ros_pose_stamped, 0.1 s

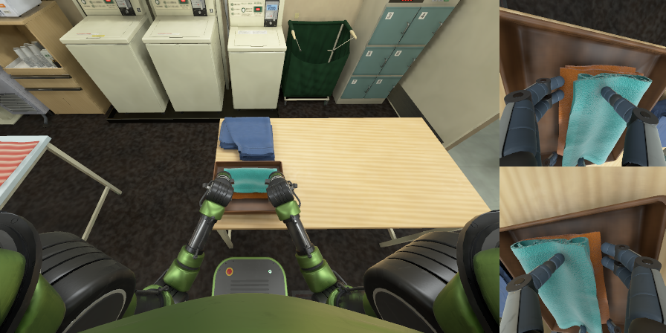R 467 -109 860, 17 0 -98, -98 9 -17, 54, tips 0 -36 146, 12 35 146, -12 35 146. L 469 104 861, 17 0 -98, 98 9 17, 54, tips 0 36 146, 12 -35 146, -12 -35 147. Base. Head 0 57. Camera 121 0 1619, 53 0 -85, 0 -100 0
right_pose: {position: {x: 0.4669, y: -0.1086, z: 0.8600}, orientation: {x: -0.674, y: 0.734, z: -0.060, w: 0.064}}
right_gripper: {position: 0.0543}
right_thumb: {thumb_x: 0.0000, thumb_y: -0.0363, thumb_z: 0.1455}
right_index: {index_x: 0.0115, index_y: 0.0348, index_z: 0.1463}
right_middle: {middle_x: -0.0115, middle_y: 0.0353, middle_z: 0.1464}
left_pose: {position: {x: 0.4686, y: 0.1039, z: 0.8609}, orientation: {x: 0.674, y: 0.734, z: 0.058, w: 0.066}}
left_gripper: {position: 0.0542}
left_thumb: {thumb_x: 0.0000, thumb_y: 0.0363, thumb_z: 0.1460}
left_index: {index_x: 0.0115, index_y: -0.0348, index_z: 0.1464}
left_middle: {middle_x: -0.0115, middle_y: -0.0352, middle_z: 0.1468}
base: {forward: 0.0000, left: 0.0000, turn_left: 0.000}
head: {pan: -0.002, tilt: 0.999}

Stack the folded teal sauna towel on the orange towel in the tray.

right_pose: {position: {x: 0.4575, y: -0.1078, z: 0.8615}, orientation: {x: -0.675, y: 0.736, z: -0.033, w: 0.035}}
right_gripper: {position: 0.0544}
right_thumb: {thumb_x: 0.0000, thumb_y: -0.0363, thumb_z: 0.1454}
right_index: {index_x: 0.0115, index_y: 0.0349, index_z: 0.1461}
right_middle: {middle_x: -0.0115, middle_y: 0.0355, middle_z: 0.1463}
left_pose: {position: {x: 0.4591, y: 0.1042, z: 0.8625}, orientation: {x: 0.675, y: 0.736, z: 0.031, w: 0.037}}
left_gripper: {position: 0.0541}
left_thumb: {thumb_x: 0.0000, thumb_y: 0.0360, thumb_z: 0.1461}
left_index: {index_x: 0.0115, index_y: -0.0348, index_z: 0.1463}
left_middle: {middle_x: -0.0115, middle_y: -0.0359, middle_z: 0.1467}
base: {forward: 0.0001, left: -0.0002, turn_left: 0.000}
